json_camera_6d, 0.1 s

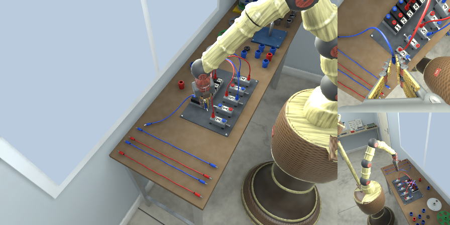R 181 -41 1234, 18 47 86, 95 -30 -4, 12. Base. Camera 2012, -11 -62 -78
{"arm": {"position": [0.181, -0.041, 1.234], "rotation": [-0.243, -0.829, 0.504, 0.952, -0.303, -0.039], "gripper": 0.012}, "base": [0.000, 0.000, 0.000]}

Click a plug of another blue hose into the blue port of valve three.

{"arm": {"position": [0.160, -0.065, 1.288], "rotation": [-0.129, -0.944, 0.304, 0.980, -0.169, -0.109], "gripper": 0.000}, "base": [0.000, 0.000, 0.000]}
